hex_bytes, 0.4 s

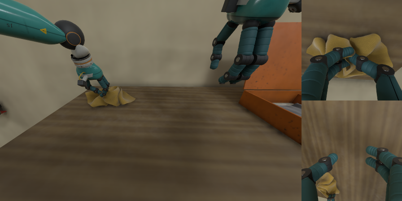R 166 48 244, 0 97 25, -1 25 -97, 51, tips 0 -35 145, 12 34 147, -12 34 146. L -231 191 436, 1 93 38, -100 1 -1, 0, tips 0 3 141, 12 -4 144, -12 -7 145. Base. Head 0 28. Camera 271, 0 47 88, 100 0 0

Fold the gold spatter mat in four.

80080080080080080096A8008008008008008008008008007F57FF7CC800800800FFF800800800800800800800800800800800800800800
